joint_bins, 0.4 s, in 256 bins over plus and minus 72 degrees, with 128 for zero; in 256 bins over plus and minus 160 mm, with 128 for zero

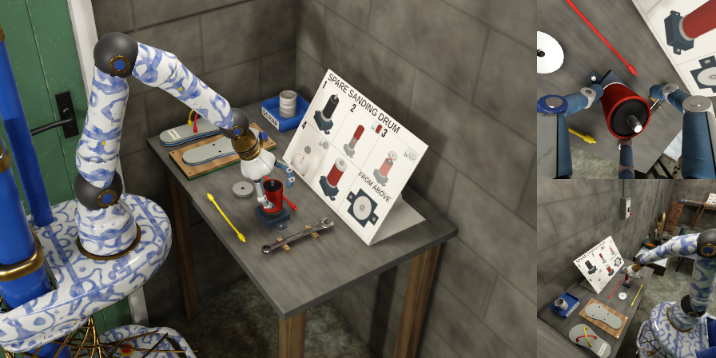R joints -2 10 -18 128 4 19 57, 479 -113 89, 37 -13 -92, 22 -95 22, 71, tips 0 -43 146, 37 22 146, -38 22 146. Torso joints 492. Base. Camera -240 -1244 1248, 41 65 -64, 85 -53 0

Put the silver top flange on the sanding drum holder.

123 117 130 113 117 162 124 115 128 131 128 125 126 128 134 125 128 128 128 128 128
